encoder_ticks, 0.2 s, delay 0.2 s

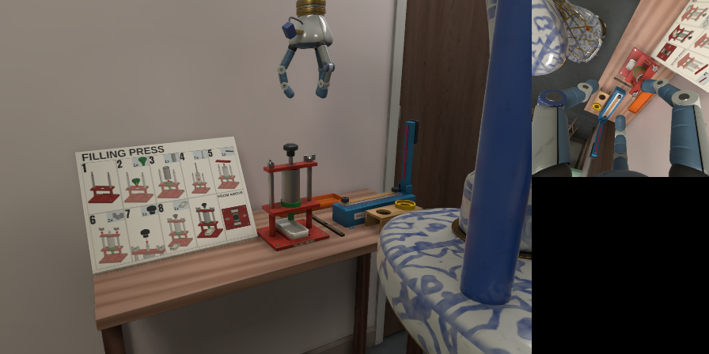R joints -16 7 17 96 -2 78 19, 398 209 1100, -1 0 -100, 97 25 -1, 70, tips 0 -43 147, 37 21 147, -37 21 146. Torso joints 495. Base. Camera -376 473 1137, 94 -19 -27, -21 -98 -3
1865,2128,2244,3136,2025,2938,2269,70,0,-43,147,37,21,147,-37,21,146,495,0,0,2048

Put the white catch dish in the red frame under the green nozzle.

done
